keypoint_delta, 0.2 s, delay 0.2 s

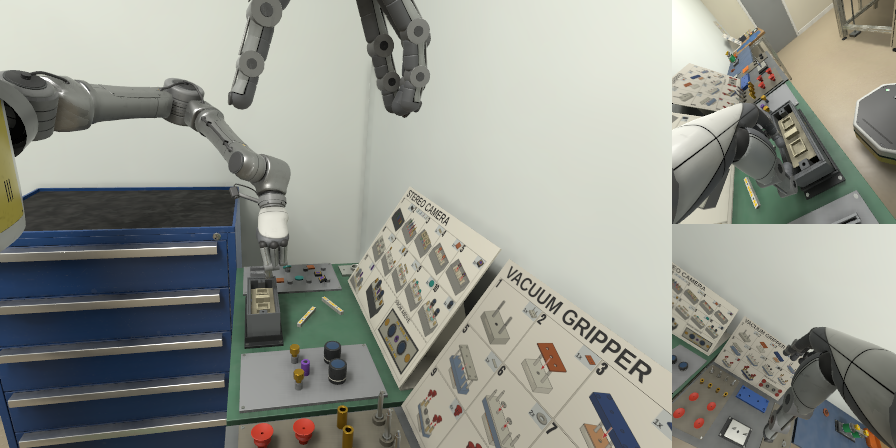R -10 11 340, 0 100 0, 98 0 19, 104, tips 9 -10 133, 25 112 135, 7 113 135, -11 113 131. L -139 424 876, -1 100 4, -22 -4 97, 14, tips 16 -30 122, 18 -72 123, 7 -47 76, -11 -44 68. Base. Camera 509, 1 32 95, 100 -4 0

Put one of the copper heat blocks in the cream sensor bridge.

R500500501500500500500500500 L507505584500501500501500491t500501500i500499500m500500503r500500503 B500500500
